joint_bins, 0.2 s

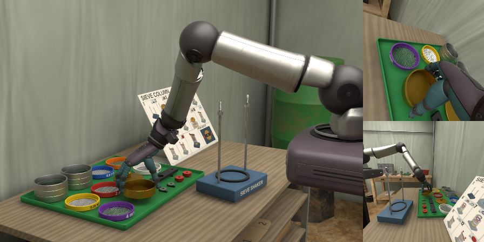R joints -20 72 -42 85 -74 -57 61, 629 23 51, 0 0 -100, 71 70 0, 96, tips 16 -11 123, 22 99 125, 4 100 125, -13 96 121, -28 91 109. Torso joints 775. Base. Camera -113 1058 551, 48 -84 -23, -87 -50 0

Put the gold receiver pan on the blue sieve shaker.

127 126 127 129 126 127 129 215 128 128 128 128 128 128 128 128 128 128 128 128 128 128 128 128 128 128 128
